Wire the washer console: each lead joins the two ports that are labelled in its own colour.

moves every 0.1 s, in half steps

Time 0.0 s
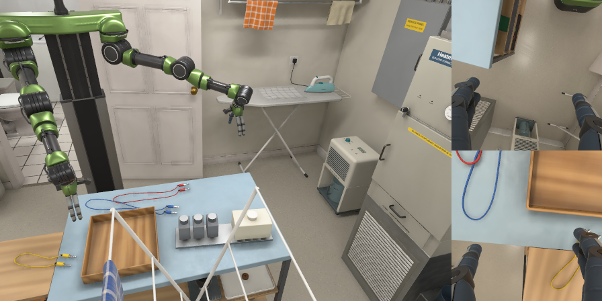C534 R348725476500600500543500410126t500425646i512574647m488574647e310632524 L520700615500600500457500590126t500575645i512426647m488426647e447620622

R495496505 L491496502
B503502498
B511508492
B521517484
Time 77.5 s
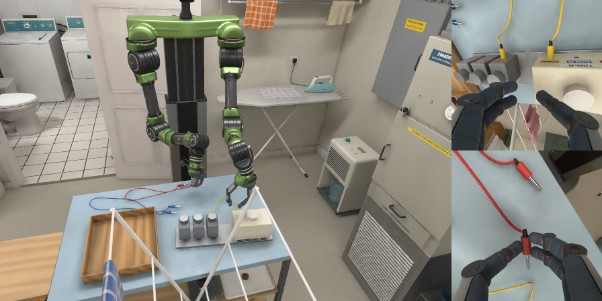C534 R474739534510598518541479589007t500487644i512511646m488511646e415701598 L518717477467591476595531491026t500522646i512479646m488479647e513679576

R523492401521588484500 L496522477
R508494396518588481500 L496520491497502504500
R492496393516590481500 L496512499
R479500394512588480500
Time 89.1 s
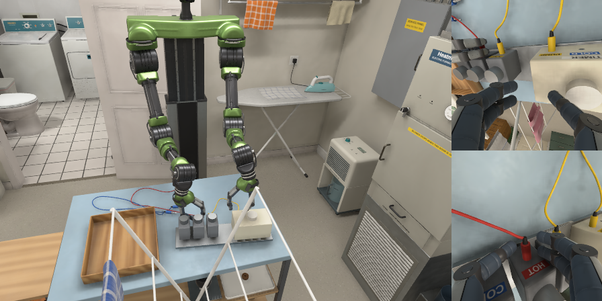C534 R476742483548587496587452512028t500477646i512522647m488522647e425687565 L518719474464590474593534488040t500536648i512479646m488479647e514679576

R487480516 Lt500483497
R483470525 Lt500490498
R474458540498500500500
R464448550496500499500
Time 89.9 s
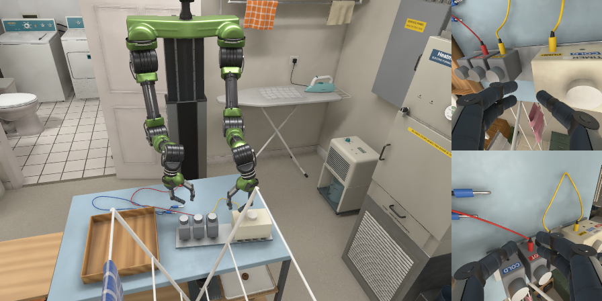C534 R462726495550586489586452518026t500478645i512521647m488521646e417696578 L518719474464590475593535488026t500522646i512479646m488479647e514679576

R407426531479494494500
R416432527480494496500
R435448520484496497500
R454464516488498498500
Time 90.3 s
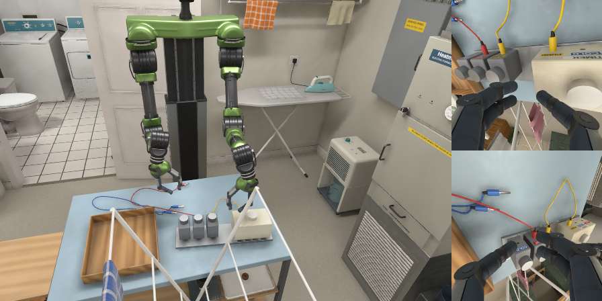C534 R450717498552583483584452525026t500478645i512521647m488521646e410699586 L518719474464590475593534488026t500522646i512479646m488479647e514679576

R476480510
hold
hold
hold
R500498502
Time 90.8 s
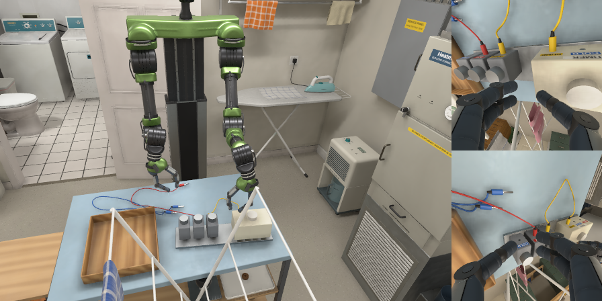C534 R447714499553583481584452526026t500478645i512521647m488521646e409700588 L518719474464590475593534488026t500522646i512479646m488479647e514679576

R500490502e500492498 L500490502e500490498
R500476502e500478498 L500476502e500476498
R500458502e500460498 L500458502e500460498
R500442502e501448496 L499442504e501446496
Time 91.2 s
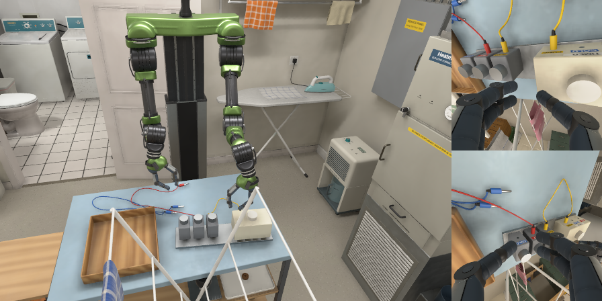C534 R447710499553583481584452526026t500478645i512521647m488521646e409697588 L518715474464590474593534488026t500522646i512479646m488479647e514676576

R500432502e503442493 L499432504e501440496
R500434502e501442494 L499434504e501440496
R500440502e501444496 L502438502e501440496
R500444502e500444498 L502442502e501442496
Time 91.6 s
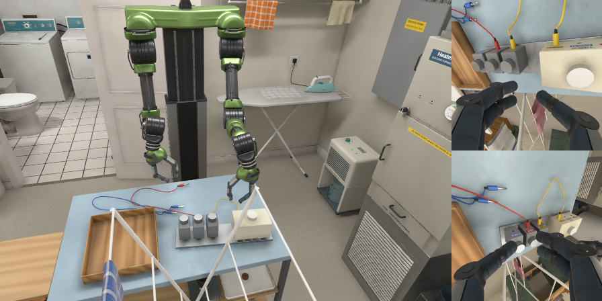C534 R447700499553583480584452526026t500478645i512521647m488521646e409688587 L518705474464590474593534488026t500522646i512479646m488479647e514667576

R500446502e500444498 L502444502e500442498
R500444502e500444498 L500444502e500442498
R499444504e500444498 L500444502e500442498
R501446504e500444500 L500446502e500442498
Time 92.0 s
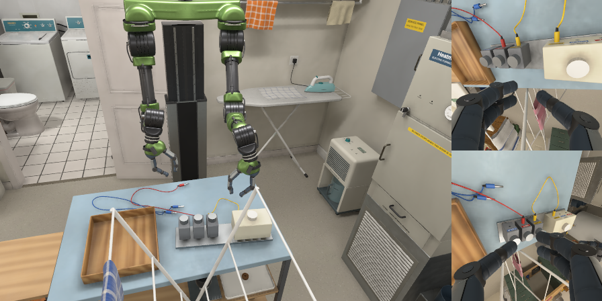C534 R447691499553583481584452526026t500478645i512521647m488521646e409679587 L518696474464590474593534488026t500522646i512479646m488479647e514658576

R501454504e499444504 L500454502e500444500
R502470502e499458504 L500470502e500456500
hold
hold
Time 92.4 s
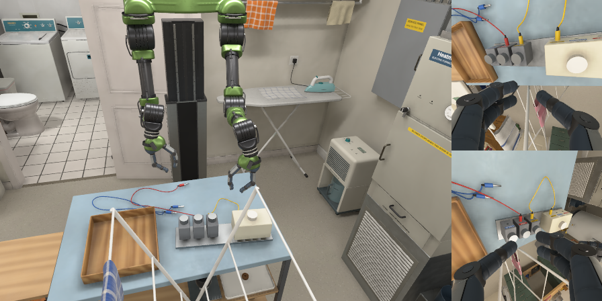C534 R447687499553583481584452526026t500478645i512521647m488521646e409672588 L518691474464590474593534488026t500522646i512479646m488479647e514651576

hold
L492502511500494498500
L483508523500486498500
L465522544503470494500
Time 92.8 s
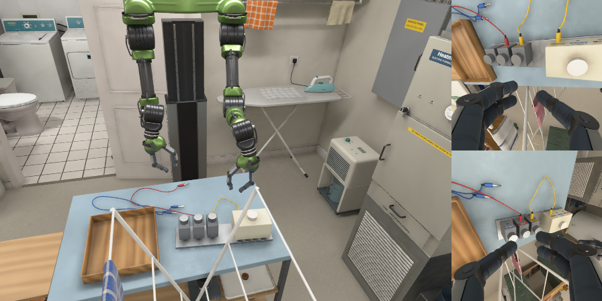C534 R447687499553583481584452526026t500478645i512521647m488521646e409672588 L517692476465590473594534492026t500522646i512479646m488479647e514652577

L447534563505454493500
L429548582508440491500
L419558594507432493500
L413564604503428496500
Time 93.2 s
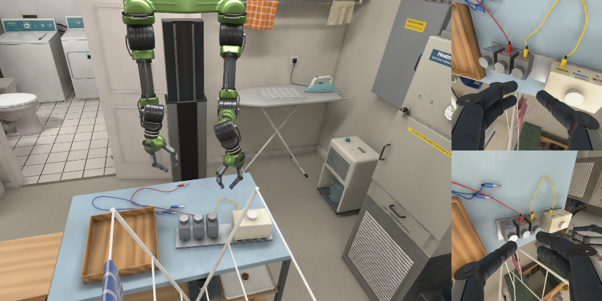C534 R447686499553583481584452526026t500478645i512521647m488521646e409672588 L506700488479592467592530524026t500522646i512479646m488479647e507659586

L410566607498428502500
L412566607490430510500
L414566608484432517500
L417566606485430526500
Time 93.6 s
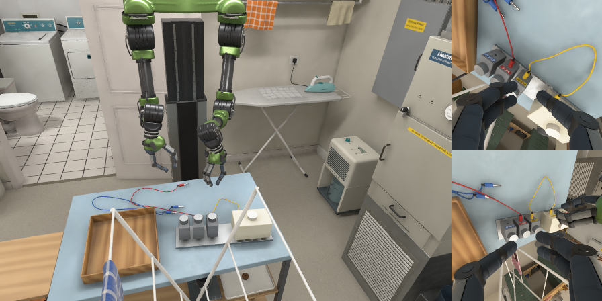C534 R447686499553583481584452526026t500478645i512521647m488521646e409672588 L492711505489589456575536555026t500522646i512479646m488479647e502667601

L417564606486428530500
L420562601493426535500
L420560597501424539500
L426556592511422541500
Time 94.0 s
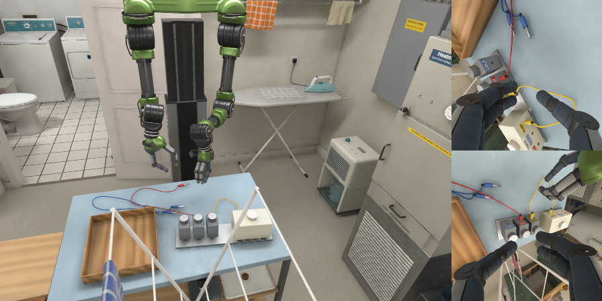C534 R447686499553583481584452526026t500478645i512521647m488521646e409672588 L479721521493585449539550578026t500522646i512479646m488479647e502672616

L426554588519422538500
L429552586528422534500
L427552584537424531500
L427554584546428525500
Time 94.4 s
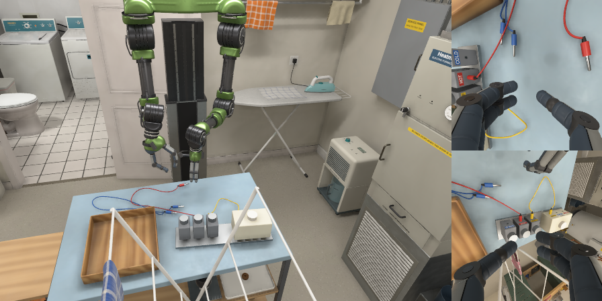C534 R447686499553583481584452526026t500478645i512521647m488521646e409672588 L467730535497591460493540591026t500522646i512479646m488479647e502673621

L427554582554434518500
L432548577557444511500
L441542566554456506500
L454532550544470502500
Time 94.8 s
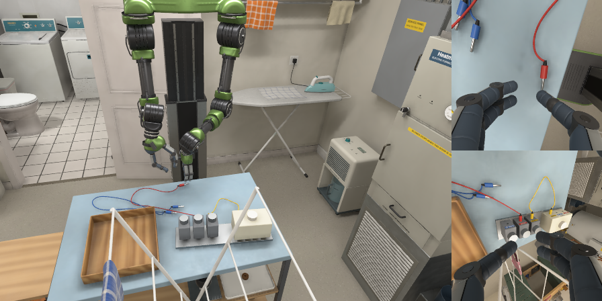C534 R447686499553583481584452526026t500478645i512521647m488521646e409672588 L456738547499599488463511592026t500522646i512479646m488479647e499672617

L469522535533482500500
L484512521520490500500
L494504511510496500500
hold
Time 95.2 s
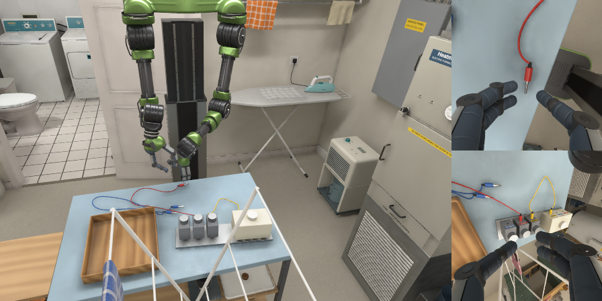C534 R447686499553583481584452526026t500478645i512521647m488521646e409672588 L453741551500600500457500590026t500522646i512479646m488479647e497670612

hold
hold
L498506500
L494514497500502500500
L489528496500506500500
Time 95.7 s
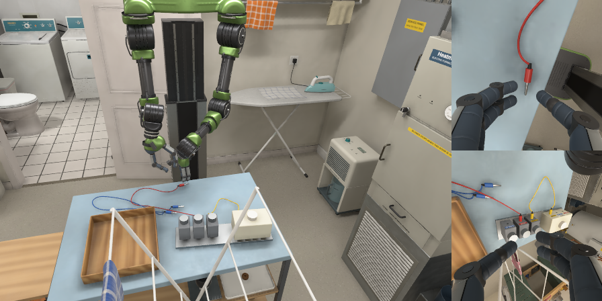C534 R447686499553583481584452526026t500478645i512521647m488521646e409672588 L453742550500600500458500591026t500522646i512479646m488479647e497670612

L485540495500508500500
L483548495
L485548495500506500500
L491542496
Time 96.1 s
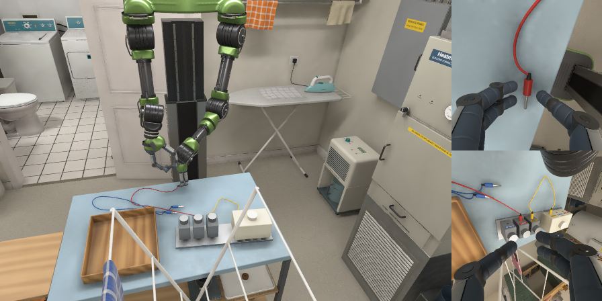C534 R447686499553583481584452526026t500478645i512521647m488521646e409672588 L450749549500600500461500592026t500522646i512479646m488479647e494668607

L494532499
L500522502
L500512502
hold
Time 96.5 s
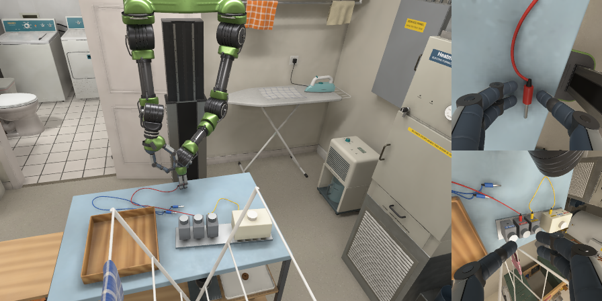C534 R447686499553583481584452526026t500478645i512521647m488521646e409672588 L450753549500600500462500592026t500522645i512479646m488479647e492667605

hold
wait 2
L502504502t500495500i500505500m500505500
hold
hold
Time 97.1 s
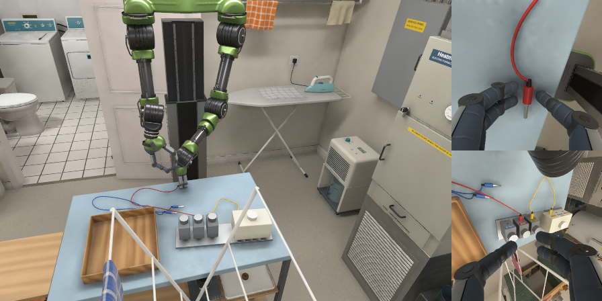C534 R447686499553583481584452526026t500478645i512521647m488521646e409672588 L450753549500600500462500592022t500521646i512482646m488482647e492667605

Lt500495500i500505500m500505500
Lt500495500i500505500m500505500
L502504500498500500500t500495500m500505500
Lt500494500i500505500m500505500
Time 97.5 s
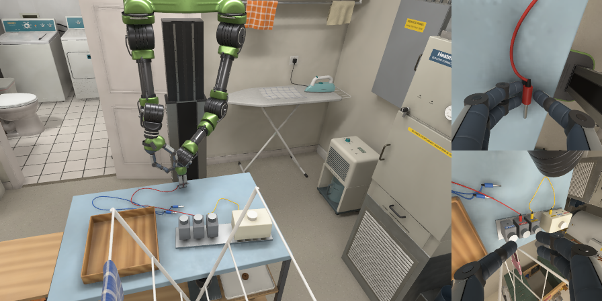C534 R447686499553583481584452526026t500478645i512521647m488521646e409672588 L449753549500600501462499592014t500518646i512487646m488487647e492667605

Lt500494500i500505500m500505500
Lt500499500i500505500m500505500
Lt500495498i500503499m500503499
Lt500487494i500508496m500508496
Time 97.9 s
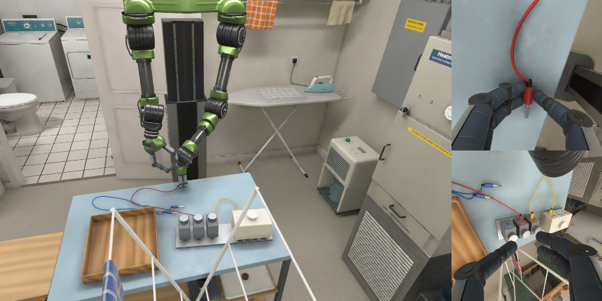C534 R447686499553583481584452526026t500478645i512521647m488521646e409672588 L450752549500600500462500593010t500517646i512489647m488490647e492667605

Lt500479490i500513493m500513493
Lt500479490i500514493m500514493
hold
Lm500514494
hold
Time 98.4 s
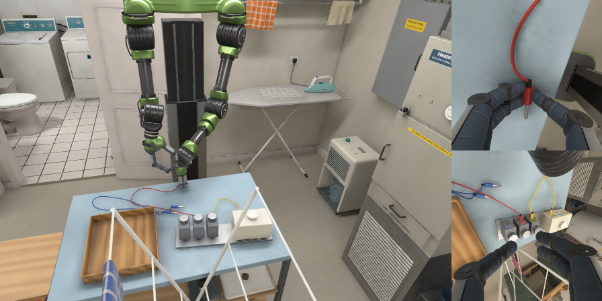C534 R447686499553583481584452526026t500478645i512521647m488521646e409672588 L450753549500600500462500593007t500514644i512490646m488490646e492667605

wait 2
L502500502
L502494502
L502484502
L502468502
L501456504
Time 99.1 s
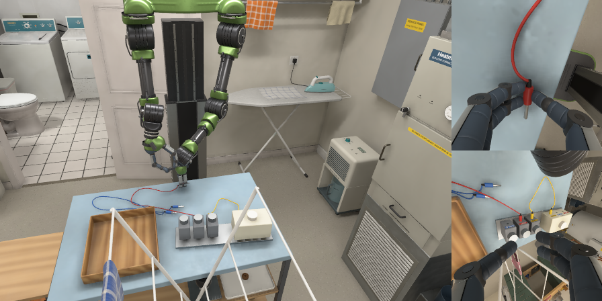C534 R447687499553583481584452526026t500478645i512521647m488521646e409672588 L450751549500600500462500592007t500514644i512490646m488490646e493667606

L501448504
L501452504
L502462502t500482492m500515493
L502476502
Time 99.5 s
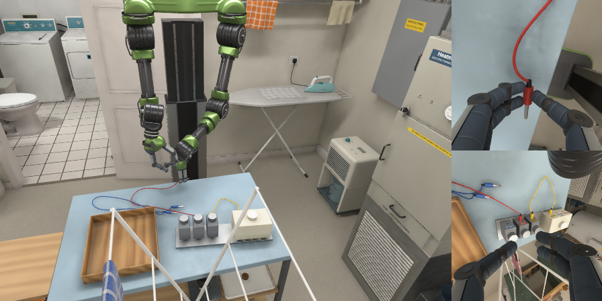C534 R447686499553583481584452526026t500478645i512521647m488521646e409672588 L450744549500600500462500592007t500514644i512490646m488490646e494668608

L502488502
hold
hold
hold
R511498498500498502500 L511496498493502503500
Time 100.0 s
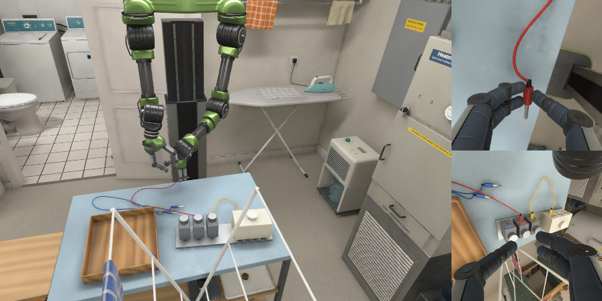C534 R447686499553583481584452526026t500478645i512521647m488521646e409672588 L450742549500600500462500592007t500514644i512490646m488490646e494669609

R524498492500496502500 L526492493485508503500
R549496479499490504500 L552484481471518505500
R571494467499484506500 L577476472458530504500
R596492455499480508500 L603468463451544503500
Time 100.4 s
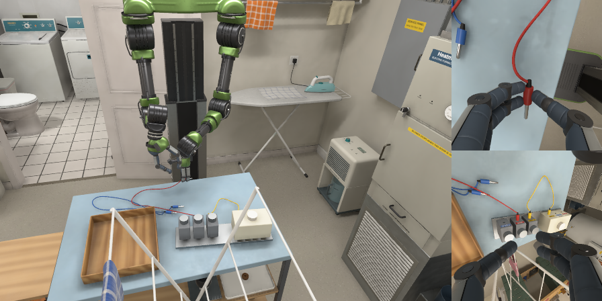C534 R452686496552583483583454530026t500478645i512521647m488521646e412670584 L456740546497599487469511594007t500514644i512490646m488490646e498671614

R614492448498476510500 L620464456447558498500
R623490444498474512500 L627462451451570489500
R625490442498474512500 L628462449457578480500
R625490442498474512500 L624462448469582472500
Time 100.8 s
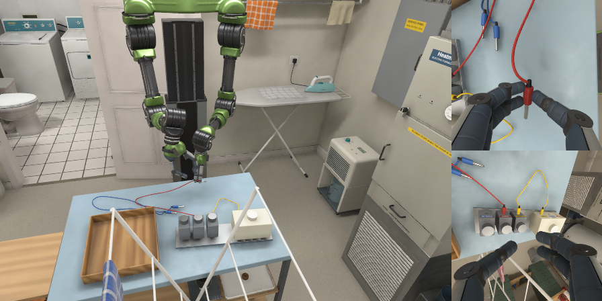C534 R471685487549587489581459542026t500478645i512521647m488521646e422664571 L475734537490592463503538593007t500514644i512490646m488490646e505673624

R623492442496474509500 L622462448480584466500
R614496446496476509500 L620460446491584462500
R601504452497478507500 L623460442504584460500
R578514464497484506500 L626458438516580458500
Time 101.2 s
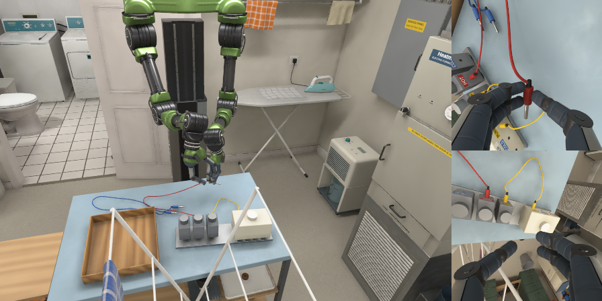C534 R488685479545589495577464552026t500478645i512521647m488521646e434654560 L492729529489591459545541579007t500514644i512490646m488490646e506673623

R555524476497488504500 L630458437526576460500
R529526487 L632456436535568464500
R511522496 L635454434541562469500
R502514500 L637454432541560475500
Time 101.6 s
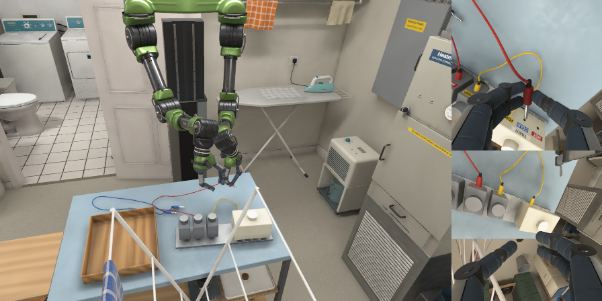C534 R497689474544590497574466558026t500478645i512521647m488521646e438649557 L516722518495598479583516553007t500514644i512490646m488490646e508669607

R500506502 L637454432538558483500i500515493
L628456439529556489500
L614460446520552492500
L587470462509542496500
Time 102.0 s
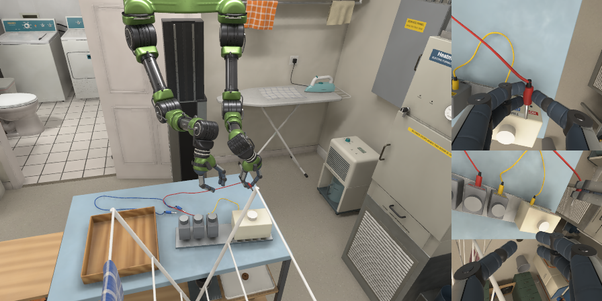C534 R497690474544590496574466558026t500478645i512521647m488521646e438649558 L537716508499600499596502526007t500514644i512490646m488490646e513662591

L560478475505530497500
L533486488500518498500
hold
hold
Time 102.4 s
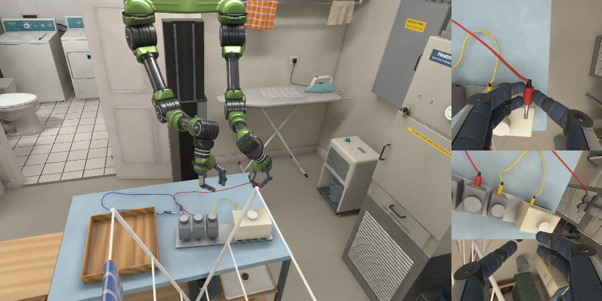C534 R498690475544590496574466558026t500478645i512521647m488521646e438650558 L545713505500600501599500513007t500514644i512490646m488490646e516660588

hold
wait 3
R497498504 L498498502
R495496503
hold
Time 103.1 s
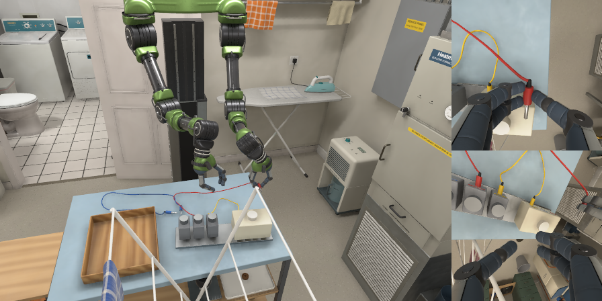C534 R497690475544590496574466558026t500478645i512521647m488521646e438650558 L545713505500600500599500513007t500514644i512490646m488490646e516660588

L498498502
Lt500483493m500516493
hold
hold
R500502502 L498502502
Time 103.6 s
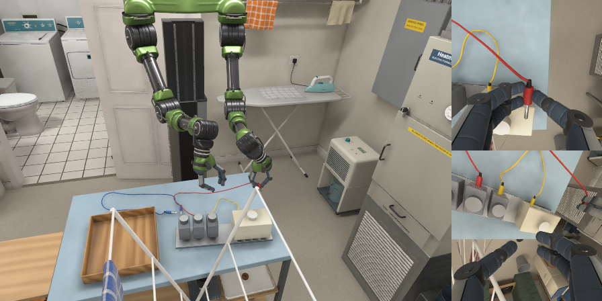C534 R497690474544590496574466558026t500478645i512521647m488521646e438650558 L545713505500600500599500513007t500514645i512490646m488490646e516660588

R500514502e503510496 L498512502e501512494
R500530502e503528496 L498530502e501528494
R498548502e501544496 L499548504e501546496
R498562502e500552498 L500562502e501552496
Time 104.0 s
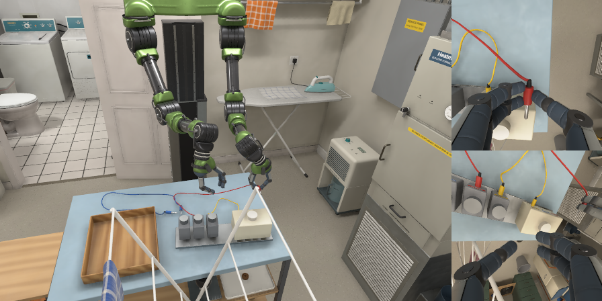C534 R497694474544590496574466558026t500478645i512521647m488521646e438653558 L545717505500600500599500513007t500515645i512490646m488490646e516664588

R498564502e500554498 L500566502e501554496
R497562504e500554498 L500562502e501554496
R499558504e501554496 L498556502e501554496
R499556504e503554496 L497554504e501554496
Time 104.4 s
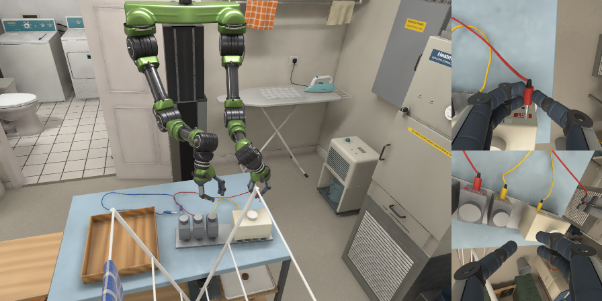C534 R497704474544590496574466558026t500478645i512521647m488521646e438663558 L545728505500600500599500513007t500515645i512490646m488490646e516673588

R500556502e503552496 L498554502e501554494
R498554502e503552496 L500554502e501554494
R498552502e501552496 L500554502e501552494
R498546502e503550494 L500546502e501552496
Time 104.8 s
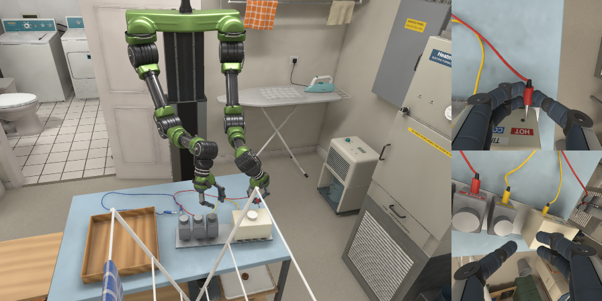C534 R497714474544590496574466558026t500478645i512521647m488521646e438672558 L545737505500600500599500513007t500515645i512490646m488490646e516682588

R498532502e503544494 L500532502e501546496
hold
hold
hold
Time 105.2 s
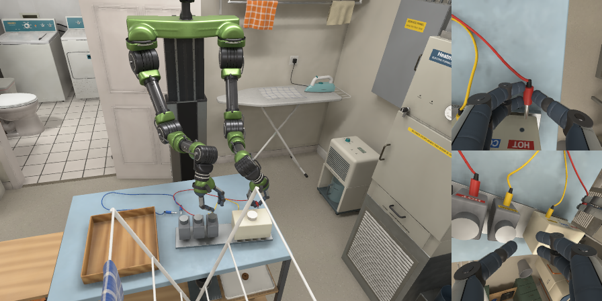C534 R497718474544590496574466558026t500478645i512521647m488521646e438678557 L545741505500600500599500512007t500515645i512490646m488490646e516688588

L497500504
hold
R500500502
hold
R500502502 L497500493
R497504504 L497502485
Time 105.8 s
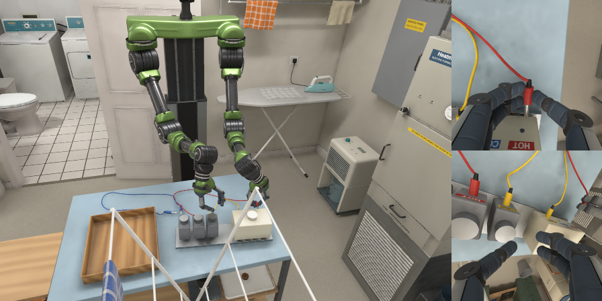C534 R497718474544590496574466558026t500478645i512521647m488521646e438678557 L545741505500600500599500513007t500515645i512490646m488490646e516688588

R497506504 L497502475
R496506501 L497504471500502500500
R496506501 L497500471
R496506501 L501500476
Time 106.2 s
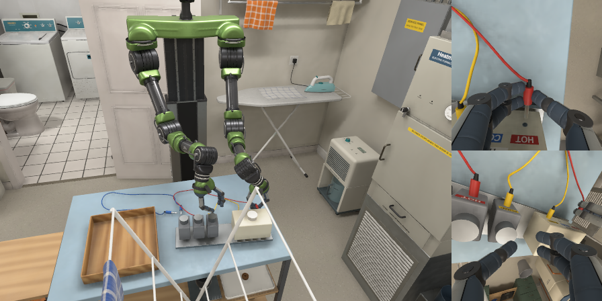C534 R497719474544590496574466558026t500478645i512521647m488521646e438678558 L544742500500600501599500512007t500515645i512490646m488490646e516685584

R497506504 L501498482
R497506504 L501498484
R498506502 L501498484
R498506502 L501498484
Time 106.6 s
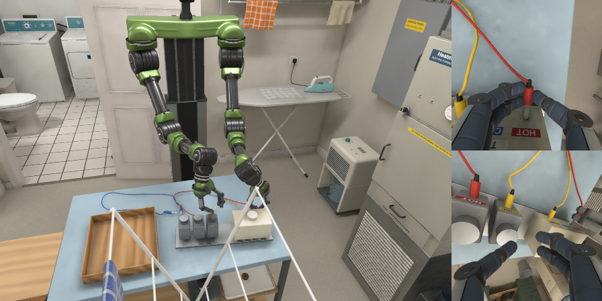C534 R497720474544590496574466558026t500478645i512521647m488521646e438678558 L545742497500600501599500512007t500515645i512490646m488490646e516683581

R496506501 L501498484
R496506501 L501498484
R496508501 L501498486t500483493i500516492m500516492
L500498490
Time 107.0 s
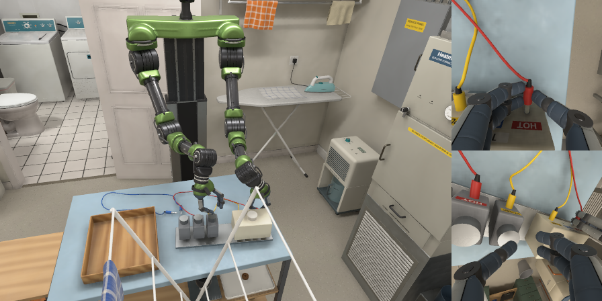C534 R496721474544590496574466558026t500478645i512521647m488521646e437678558 L545742494500600501599500512007t500515645i512490646m488490646e517680578

R498504502
R498502502
L500498498
hold
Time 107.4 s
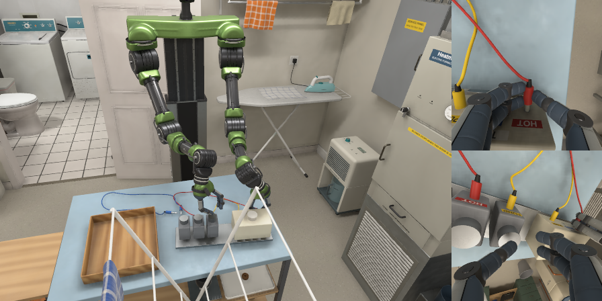C534 R496722474544590496574466558026t500478645i512521647m488521646e437678558 L545742493500600501599500512007t500515645i512490646m488491646e517679577

hold
hold
R499504504 Lt500490496i500509496m500509496
R497510504 Lt500499500i500501500m500501500
R497516506 Lt500501500i500499500m500499500
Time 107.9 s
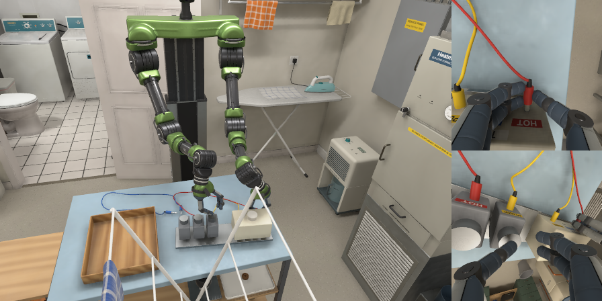C534 R496723474544590496574466558026t500478645i512521647m488521646e437679558 L545742493500600501599500512008t500515645i512490646m488490646e517679577

R497520506 L498498502t500503500i500497500m500497500
R497526507 L499498508494498499500t500503500i500496500m500497500
R496532509 L497500514488498498500t500503500m500497500
R496534511 L499502518484498497500m500497500
